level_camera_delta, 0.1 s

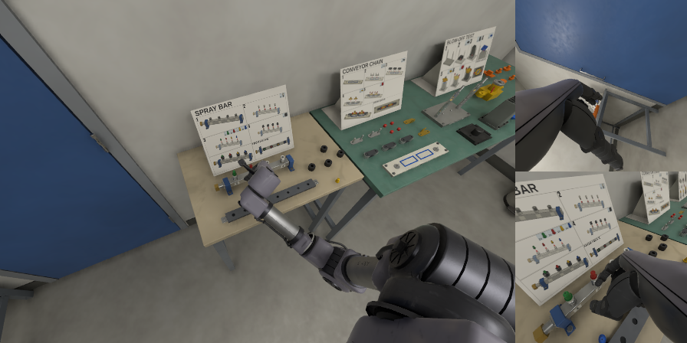R -29 679 440, -53 82 21, 59 17 79, 14, tips 15 26 124, 22 67 126, 5 44 74, -11 40 66, -27 37 59. L -500 726 -164, -66 72 -18, 66 45 -61, 96, tips 15 12 123, 26 -105 124, 5 -106 125, -16 -106 122, -40 -102 103. Base. Head -53 56. Camera 1655, 0 83 56, 100 0 0

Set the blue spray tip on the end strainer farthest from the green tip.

R496514474502482502499t500500500i500500500m500500500r500500500l500500500 L500500500500500500500
